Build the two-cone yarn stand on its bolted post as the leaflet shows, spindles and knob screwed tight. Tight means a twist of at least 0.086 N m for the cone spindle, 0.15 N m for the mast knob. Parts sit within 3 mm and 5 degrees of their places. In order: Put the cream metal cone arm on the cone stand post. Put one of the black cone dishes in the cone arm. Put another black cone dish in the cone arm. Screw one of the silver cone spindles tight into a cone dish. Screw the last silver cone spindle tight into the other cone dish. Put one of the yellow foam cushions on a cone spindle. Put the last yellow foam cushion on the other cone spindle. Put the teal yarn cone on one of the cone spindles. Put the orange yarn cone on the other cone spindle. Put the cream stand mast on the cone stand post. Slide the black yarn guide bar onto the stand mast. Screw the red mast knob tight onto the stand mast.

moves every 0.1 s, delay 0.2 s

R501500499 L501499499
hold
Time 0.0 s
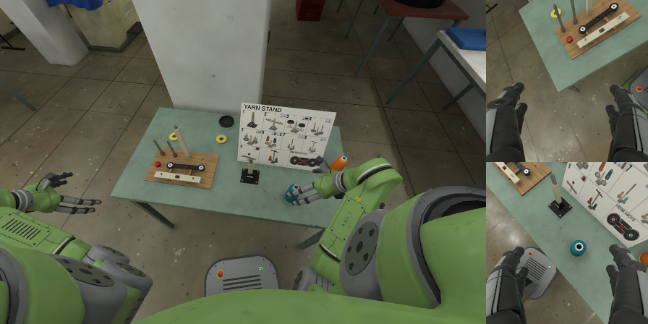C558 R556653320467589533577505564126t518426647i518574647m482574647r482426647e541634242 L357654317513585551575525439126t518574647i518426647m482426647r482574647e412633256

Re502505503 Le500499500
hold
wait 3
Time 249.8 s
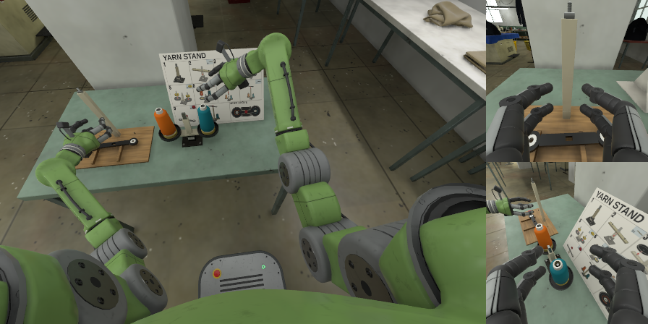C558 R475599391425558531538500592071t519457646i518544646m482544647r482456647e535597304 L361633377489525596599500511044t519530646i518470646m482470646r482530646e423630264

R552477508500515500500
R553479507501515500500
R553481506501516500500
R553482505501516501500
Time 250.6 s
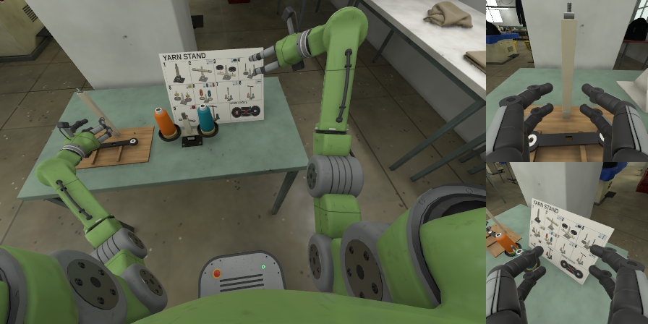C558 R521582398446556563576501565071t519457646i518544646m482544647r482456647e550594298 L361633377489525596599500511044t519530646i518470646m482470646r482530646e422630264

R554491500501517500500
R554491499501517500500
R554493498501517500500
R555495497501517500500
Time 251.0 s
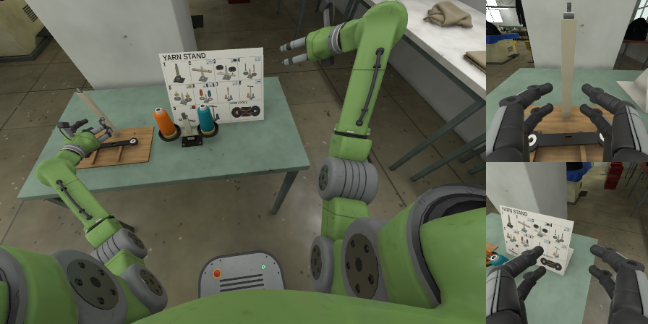C558 R545577398463555575590500544071t519457646i518544646m482544647r482456647e556593295 L361633377489525596599500511044t519530646i518470646m482470646r482530646e422630264

R555498496501517500500
R554499495501517499500
R554501493501517499500
R552503492501516500500
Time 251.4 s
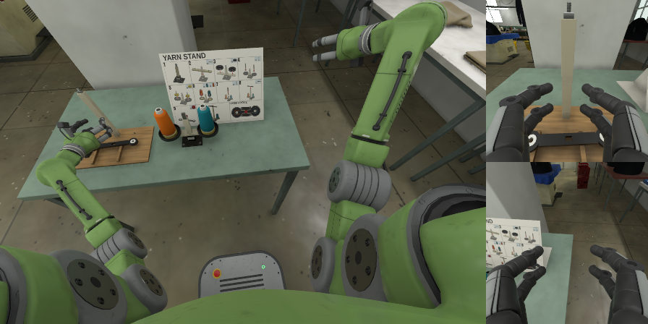C558 R569576397483554582598500520071t519457646i518544646m482544647r482456647e561593292 L360633377489525596599500511044t519530646i518470646m482470646r482530646e422630264

R547505492501514500500
R540506492500513499500
R531505493500510499500
R522504494500507500500
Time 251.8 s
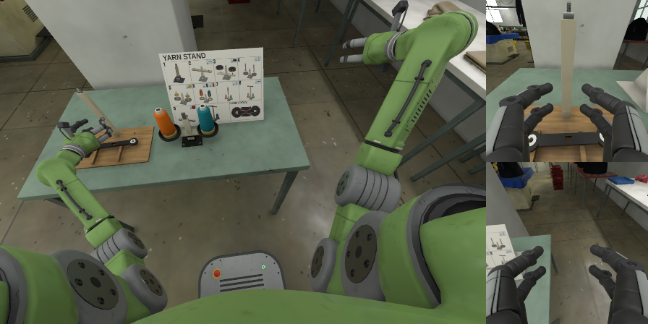C558 R591577394501553585600500498071t519457646i518544646m482544647r482456647e565594289 L360633377489525596599500511044t519530646i518470646m482470646r482530646e422630264

R511503496501504500500
R503501498
hold
R500499499
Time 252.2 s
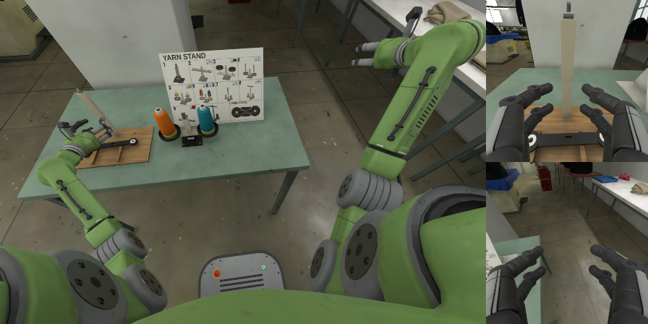C558 R599579392509553585599500490071t519457646i518544646m482544647r482456647e567596288 L360633377489525596599500511044t519530646i518470646m482470646r482530646e422630264

R500499499
hold
L500499499
L499499499
R499500499
hold
R500499499
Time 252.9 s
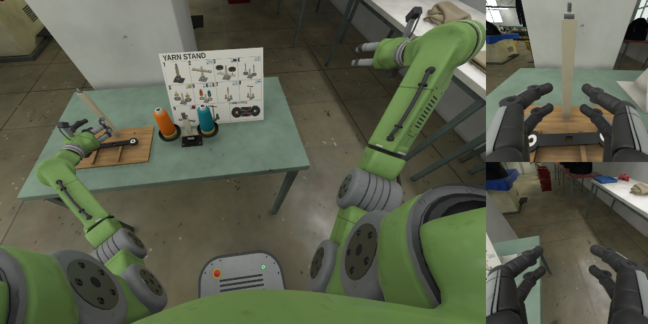C558 R599579392509553585599500489071t519457646i518544646m482544647r482456647e566596287 L360633377489525596599500511044t519530646i518470646m482470646r482530646e422630264

hold
L500500502
L500501507
L499502513501500500500
L498503518
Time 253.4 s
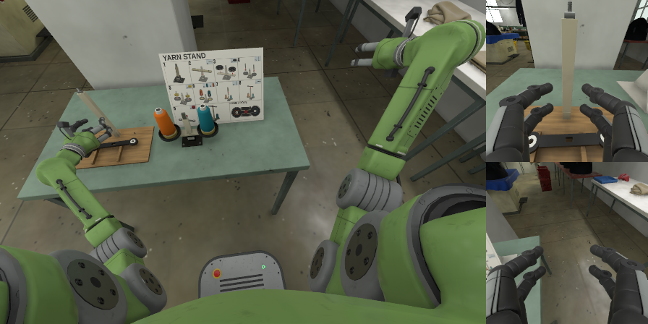C558 R599579392509553585599500489071t519457646i518544646m482544647r482456647e566596288 L360633378489525596599500511044t519530646i518470646m482470646r482530646e422630265

L498503519
L498502517
L499502513
L499501509
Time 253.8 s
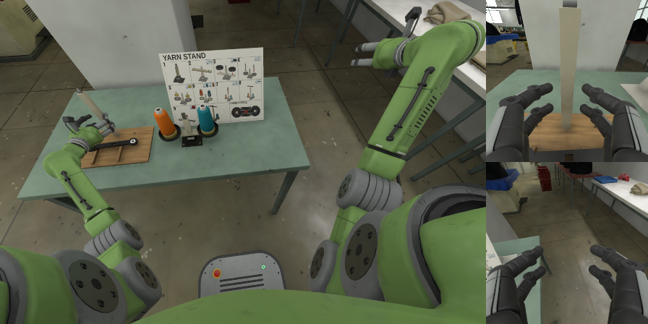C558 R599579392509553585599500490071t519457646i518544646m482544647r482456647e566596287 L359635386489524597599500511044t519530646i518470646m482470646r482530646e419628269

L499500505
hold
hold
L501499499
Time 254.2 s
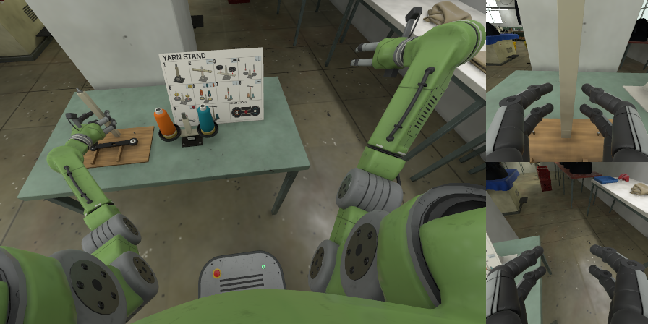C558 R599579392509553585599500489071t519457646i518544646m482544647r482456647e566596287 L359636390489524597599500511044t519530646i518470646m482470646r482530646e418627272

hold
Lt500495500i500505500m500505500r500495500
Lt500489500i500511500m500511500r500489500
Lt500488500i500512500m500512500r500488500
Lt500489500i500511500m500511500r500489500
Lt500494498i500509497m500509497r500491497
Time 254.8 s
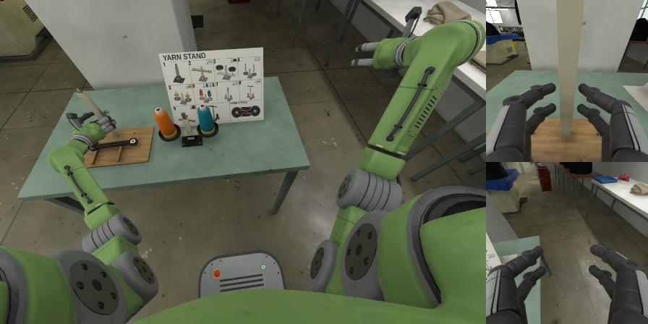C558 R599579392509553585599500489071t519457646i518544646m482544647r482456647e566596287 L359636390489524596599500511029t519522646i518477647m482477647r482523647e418627272

Lt500487495i500520492m500520492r500481492
Lt500479490i500530485m500530485r500471485
Lt500479489i500530484m500530484r500470484
Lt500479489
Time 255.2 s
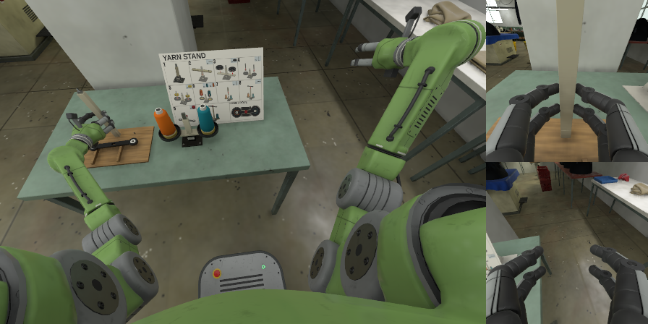C558 R599579392509553585599500489071t519457646i518544646m482544647r482456647e566596287 L359636390489524596599500511017t519516646i518484646m482484646r482516646e418627272

Lm500529485
L500494499i500530484m500530484
L500486499r500470484
L502475499
L505464499
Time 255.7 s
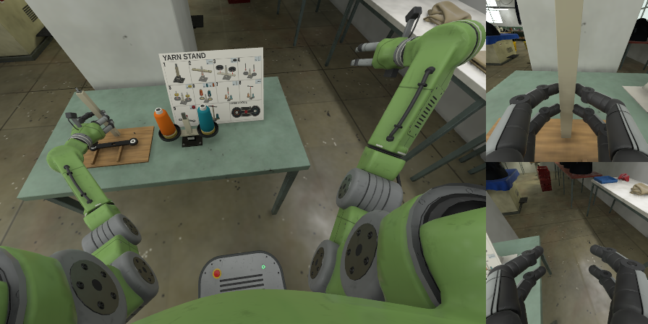C558 R599579392509553585599499489071t519457646i518544646m482544647r482456647e566596287 L359634390489524596599500511016t519515645i518484646m482484646r482516645e418626272

L515457498500501500500
L531456498
L544458497
L550460497
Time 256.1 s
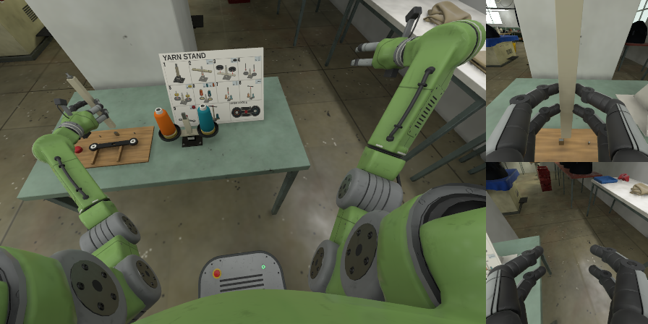C558 R599579392509553585599499489071t519457646i518544646m482544647r482456647e567596287 L366617389490524597599500510016t519515645i518484646m482484646r482516645e421623272

L552462497
L553465497
L554467497
L556468496
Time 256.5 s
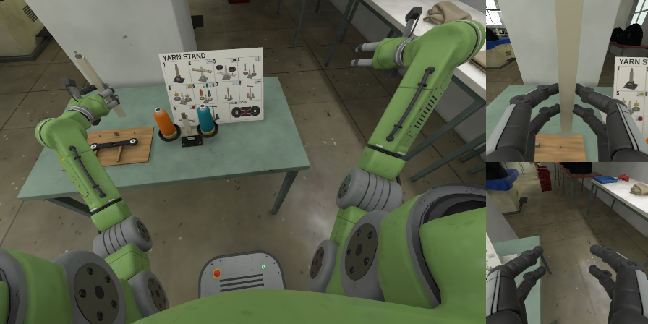C558 R599579392509553585599500489071t519457646i518544646m482544647r482456647e566596287 L388601388489524596599500511016t519515645i518484646m482484646r482516645e430622269

L557470496
L557473496
L558476497
L559480496
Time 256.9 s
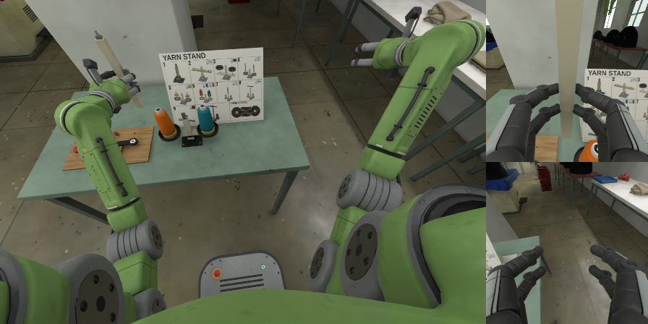C558 R599579392509553585599500489071t519457646i518544646m482544647r482456647e566596287 L412588386489524597599500511016t519515645i518484646m482484646r482516645e438620268

L557490496e518501499
L553501496
L540514497
L524523498
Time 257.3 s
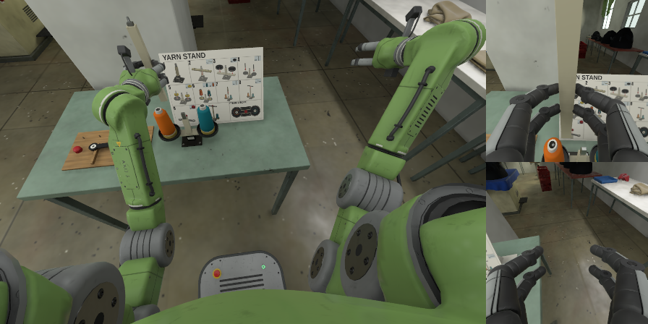C558 R599578392509553585599500489071t519457646i518544646m482544647r482456647e566595288 L434583385489524596599500511016t519515645i518484646m482484646r482516645e445619267

L511526499
L503519499
L500512498
hold
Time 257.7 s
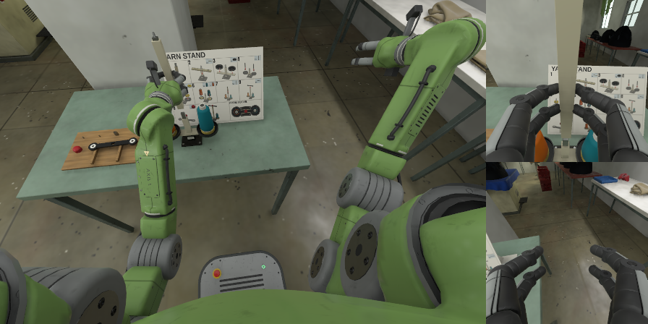C558 R599578392509553585599500489071t519457646i518544646m482544647r482456647e566596288 L444592384490524597599500510016t519515645i518484646m482484646r482516645e449623262

hold
hold
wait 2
L498499499
hold
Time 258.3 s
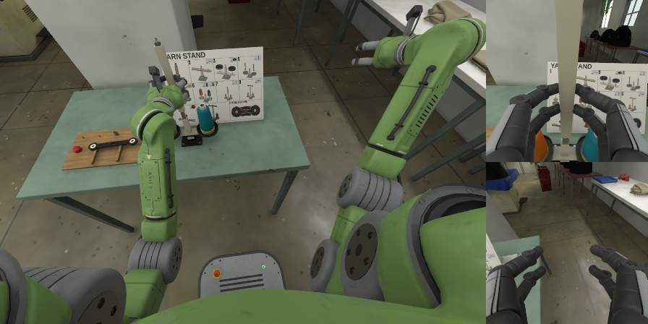C558 R599578392509553585599500489071t519457646i518544646m482544647r482456647e566596288 L444594384490524597599500510016t519515645i518484646m482484646r482516645e449624261

hold
hold
L500501499
L500503499
L499504499
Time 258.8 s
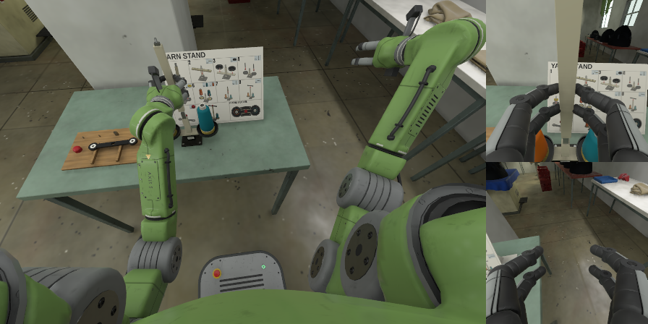C558 R599578392509553585599500489071t519457646i518544646m482544647r482456647e566596288 L444594384490524597599500510016t519515645i518484646m482484646r482516645e448624261

L499505499
L499505499
L500505499
L500505499
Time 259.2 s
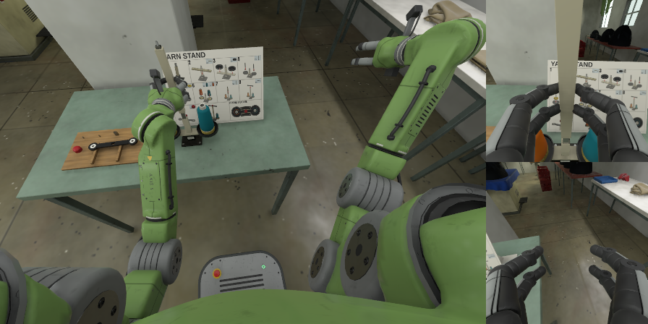C558 R599578392509553585599500489071t519457646i518544646m482544647r482456647e566596288 L444597384490524597599500510016t519515645i518484646m482484646r482516645e448625260

L499505499
L499505498
L500504498
L500504499
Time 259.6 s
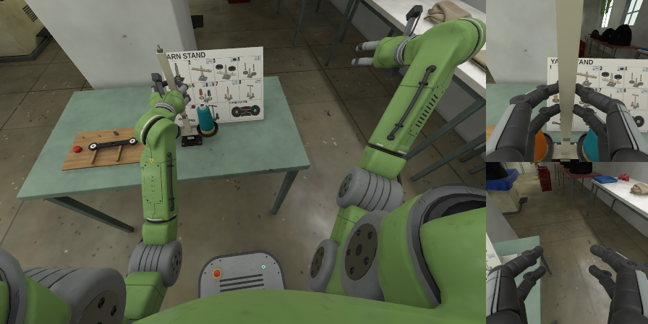C558 R599578392509553585599500489071t519457646i518544646m482544647r482456647e566596288 L444599384490524597599500510016t519515645i518484646m482484646r482516645e448626259

L499505499
L499506499
L500505499
L500505498
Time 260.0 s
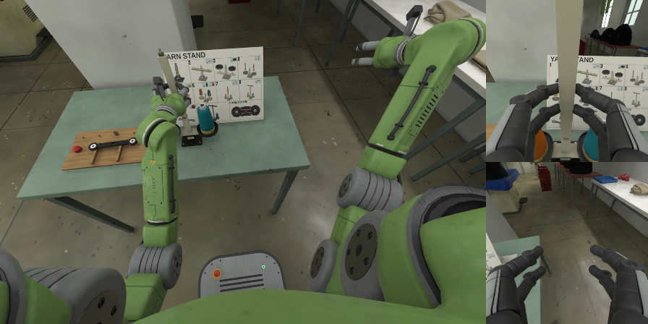C558 R599578392509553585599500489071t519457646i518544646m482544647r482456647e566596288 L444602384490524597599500510016t519515645i518484646m482484646r482516645e448627258

L500505498
L499504499
L499503499
L499502499
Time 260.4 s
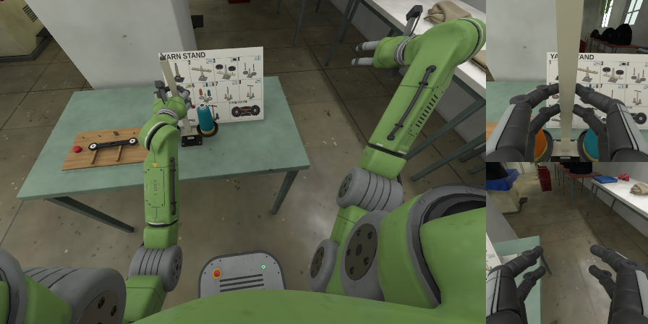C558 R599578392509553585599500489071t519457646i518544646m482544647r482456647e566596288 L444604384490524597599500510016t519515645i518484646m482484646r482516645e448627257

L500502499
L500502499500499500500
hold
L499502499
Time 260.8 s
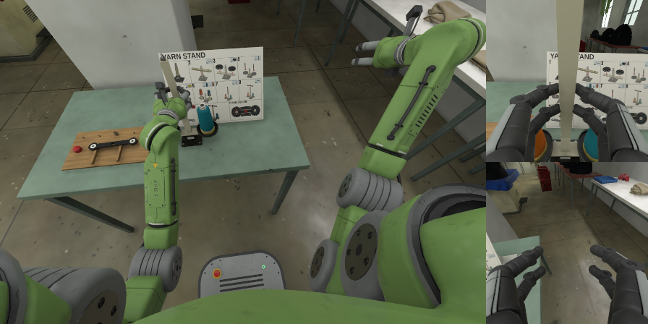C558 R599578392509553585599500489071t519457646i518544646m482544647r482456647e566596288 L444605384490524597599500510016t519515645i518484646m482484646r482516645e448628257

L499499499
L499499499500500500500
hold
hold
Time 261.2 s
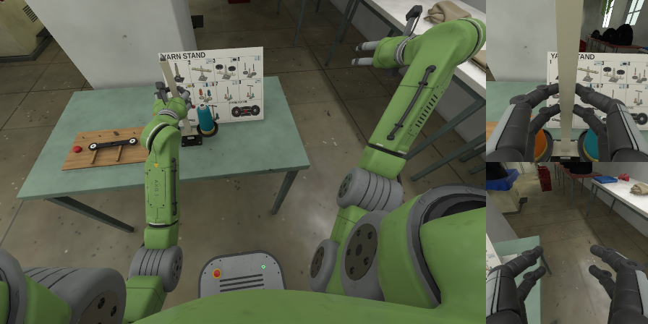C558 R599578393509553585599500489071t519457646i518544646m482544647r482456647e566596288 L444605384489524597599500511016t519515645i518484646m482484646r482516645e448628257

hold
L500501499t500488495i500518492m500518492r500483493
L500502499t500499500i500502500m500502500r500498500
L499502499t500501500i500499500m500499500r500501500
Lt500501500i500499500m500499500r500501500
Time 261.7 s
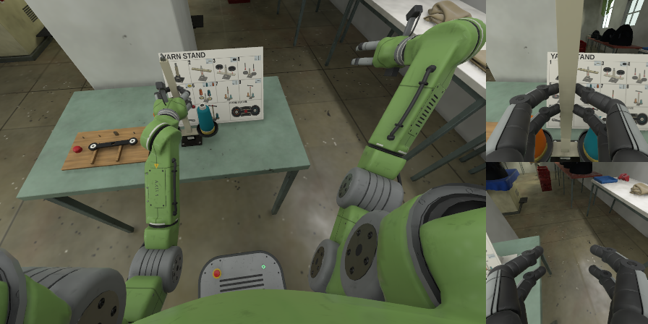C558 R599578392509553585599500489071t519457646i518544646m482544647r482456647e566596288 L444605384489523597599500511017t519516645i518484646m482484646r482516645e448628256

L499502499499500500500t500501499i500499499m500499499r500501499
L499500497t500502500i500498500m500498500r500502500
L501498489t500509500i500491500m500491500r500509500
L502497479r500509501
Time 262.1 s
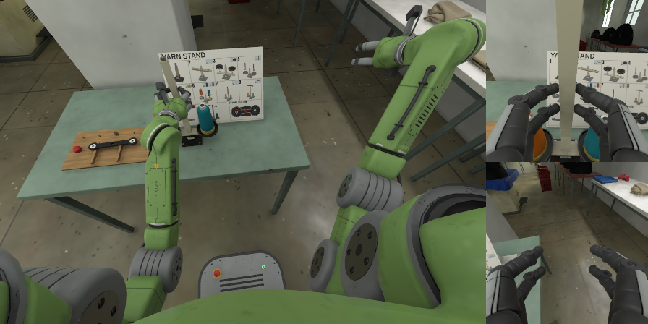C558 R599578392509553585599500489071t519457646i518544646m482544647r482456647e566596288 L444605384489524596599501511022t519519646i518481646m482481646r482519646e448628256

L503496473t500506501
L502496474m500497501
L501497484
Lt499501500
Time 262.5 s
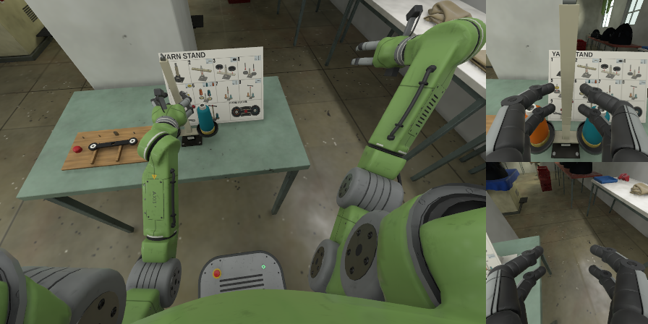C558 R599578392509553585599500490071t519457646i518544646m482544647r482456647e566596288 L445604375489524597599501511038t519527646i518473646m482473646r482527646e448629250

Li500499501
hold
hold
hold
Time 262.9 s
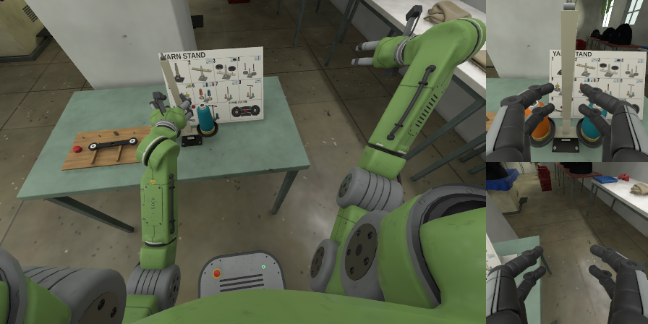C558 R599578393509553585599500490071t519457646i518544646m482544647r482456647e566596288 L445604373489524596599501511040t518528647i518472647m482472647r482527646e448629247

hold
hold
hold
hold
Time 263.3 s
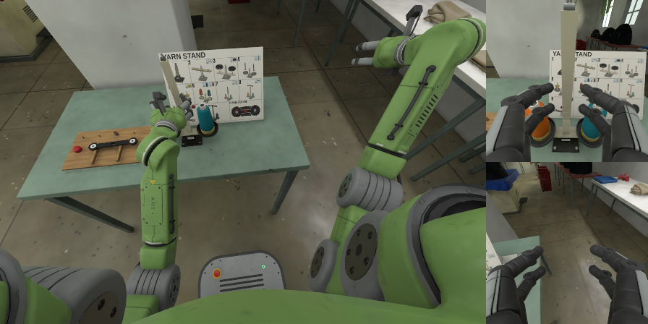C558 R599578392509553585599500489071t519457646i518544646m482544647r482456647e566596288 L445604373489524596599501511041t518528647i518471647m482472647r482527646e448629247

R499497498 L500497499
R499492498e500492501 L500493499e500493500
R499486499e500486501 L499487499e500486499
R500480499e500481501 L499481498e500482500
